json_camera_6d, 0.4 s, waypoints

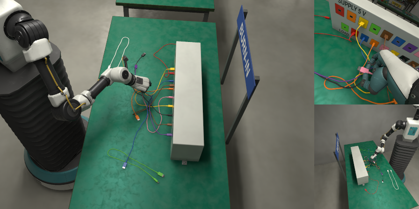R -80 -95 1621, -4 32 95, 100 1 4, 4, tips 18 32 107, 18 57 109, 7 45 63, -10 43 56, -22 42 51. Base. Camera 1344, 3 -57 -82
{"arm": {"position": [-0.080, -0.095, 1.621], "rotation": [-0.001, -0.949, 0.316, 0.999, 0.011, 0.036], "gripper": 0.004, "thumb": [0.018, 0.032, 0.107], "index": [0.018, 0.057, 0.109], "middle": [0.007, 0.045, 0.063], "ring": [-0.010, 0.043, 0.056], "little": [-0.022, 0.042, 0.051]}, "base": [0.000, 0.000, 0.000]}

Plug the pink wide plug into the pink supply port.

{"arm": {"position": [-0.062, -0.049, 1.578], "rotation": [0.440, -0.855, 0.274, 0.893, 0.385, -0.234], "gripper": 0.000, "thumb": [0.017, 0.038, 0.103], "index": [0.021, 0.044, 0.101], "middle": [0.007, 0.045, 0.063], "ring": [-0.010, 0.044, 0.055], "little": [-0.021, 0.042, 0.052]}, "base": [0.000, 0.000, 0.000]}
